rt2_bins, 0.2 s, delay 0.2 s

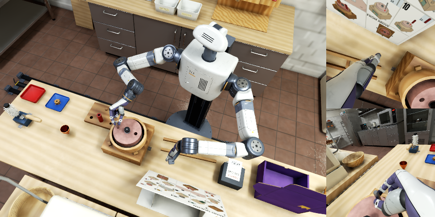R 582 -245 1055, 63 45 -64, 57 -82 -1, 2, tips 15 34 124, 16 56 125, 7 45 62, -10 43 56, -22 41 51. L 534 35 1038, -16 -89 -42, -8 -41 91, 29, tips 56 -104 74, 27 -144 97, 5 -153 102, -18 -145 97, -39 -123 85. Base. Camera 937 243 2134, -46 -26 -85, -55 83 4

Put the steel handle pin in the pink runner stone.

0 127 127 129 128 128 128 253 127 121 130 127 135 130 128 128 128 128 128 128 128 128 128 128 128 128 128 128 128 178 128 128 128 128 128 128 128 128 128 128 128 128 128 128 128 128 128 128
